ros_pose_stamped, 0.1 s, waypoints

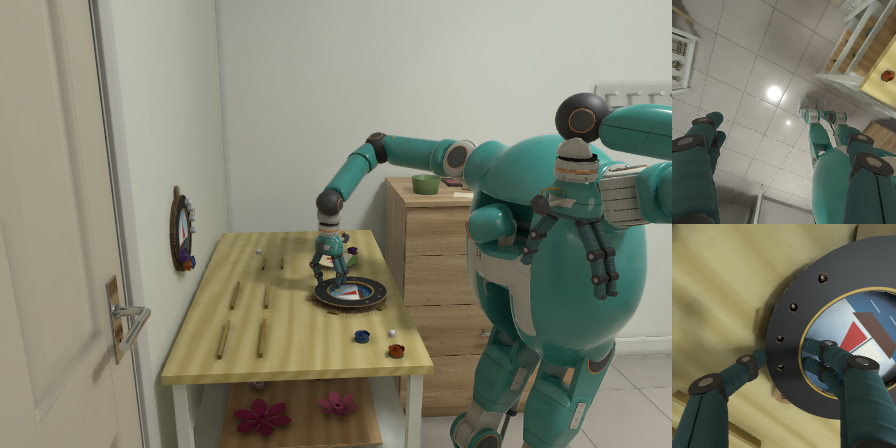R 354 -421 27, 1 -2 -100, -43 90 -3, 35, tips 0 -26 146, 12 26 146, -12 26 146. L 307 322 314, -1 0 -100, 0 -100 0, 126, tips 0 75 145, 12 -74 147, -12 -74 147. Base. Camera 975 855 619, -43 -86 -28, -89 45 0
right_pose: {position: {x: 0.3543, y: -0.4207, z: 0.0275}, orientation: {x: -0.219, y: 0.976, z: -0.013, w: 0.005}}
right_gripper: {position: 0.0353}
right_thumb: {thumb_x: 0.0000, thumb_y: -0.0263, thumb_z: 0.1455}
right_index: {index_x: 0.0115, index_y: 0.0258, index_z: 0.1460}
right_middle: {middle_x: -0.0115, middle_y: 0.0263, middle_z: 0.1460}
left_pose: {position: {x: 0.3068, y: 0.3217, z: 0.3136}, orientation: {x: -1.000, y: -0.002, z: 0.005, w: 0.000}}
left_gripper: {position: 0.1261}
left_thumb: {thumb_x: 0.0000, thumb_y: 0.0751, thumb_z: 0.1454}
left_index: {index_x: 0.0115, index_y: -0.0741, index_z: 0.1465}
left_middle: {middle_x: -0.0115, middle_y: -0.0741, middle_z: 0.1465}
base: {forward: 0.0000, left: 0.0000, turn_left: 0.000}

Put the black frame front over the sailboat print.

right_pose: {position: {x: 0.3543, y: -0.4207, z: 0.0255}, orientation: {x: -0.219, y: 0.976, z: -0.010, w: 0.005}}
right_gripper: {position: 0.0390}
right_thumb: {thumb_x: 0.0000, thumb_y: -0.0287, thumb_z: 0.1457}
right_index: {index_x: 0.0115, index_y: 0.0280, index_z: 0.1459}
right_middle: {middle_x: -0.0115, middle_y: 0.0286, middle_z: 0.1460}
left_pose: {position: {x: 0.3073, y: 0.3212, z: 0.3139}, orientation: {x: -1.000, y: -0.001, z: 0.000, w: -0.003}}
base: {forward: -0.0001, left: 0.0000, turn_left: 0.000}
